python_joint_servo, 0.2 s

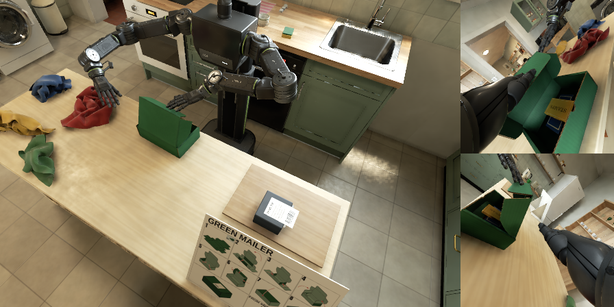R joints 66 58 -59 80 116 -62 -59, 586 -270 977, 18 22 -96, 37 89 27, 25, tips 46 87 63, 22 119 83, 3 129 86, -15 121 82, -33 102 73. L joints 98 47 -110 138 23 -53 82, 441 33 971, 29 -21 -93, -75 56 -36, 25, tips 47 -87 62, 23 -118 84, 4 -132 82, -14 -125 78, -33 -103 73. Torso joints 691. Base. Camera 1072 589 1769, -53 -26 -81, -50 87 5
right.servo_j([1.148, 1.014, -1.025, 1.390, 2.024, -1.074, -1.032])
right.gripper.move(0.025)
right.move_thumb(0.046, 0.087, 0.063)
right.move_index(0.022, 0.119, 0.083)
right.move_middle(0.003, 0.129, 0.086)
right.move_ring(-0.015, 0.121, 0.082)
right.move_little(-0.033, 0.102, 0.073)
left.servo_j([1.706, 0.829, -1.917, 2.409, 0.402, -0.917, 1.434])
left.gripper.move(0.025)
left.move_thumb(0.047, -0.087, 0.062)
left.move_index(0.023, -0.118, 0.084)
left.move_middle(0.004, -0.132, 0.082)
left.move_ring(-0.014, -0.125, 0.078)
left.move_little(-0.033, -0.103, 0.073)
torso.move(0.691)
base.move(0.000, 0.000, 0.000)

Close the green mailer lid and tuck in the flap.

right.servo_j([1.149, 1.012, -1.026, 1.387, 2.023, -1.076, -1.032])
right.move_thumb(0.047, 0.087, 0.063)
right.move_index(0.022, 0.121, 0.081)
right.move_ring(-0.015, 0.122, 0.082)
right.move_little(-0.033, 0.104, 0.071)
left.servo_j([1.691, 0.810, -1.926, 2.345, 0.416, -0.875, 1.413])
left.gripper.move(0.022)
left.move_thumb(0.047, -0.088, 0.062)
left.move_index(0.022, -0.120, 0.082)
left.move_middle(0.004, -0.126, 0.088)
left.move_ring(-0.014, -0.120, 0.084)
left.move_little(-0.033, -0.103, 0.072)
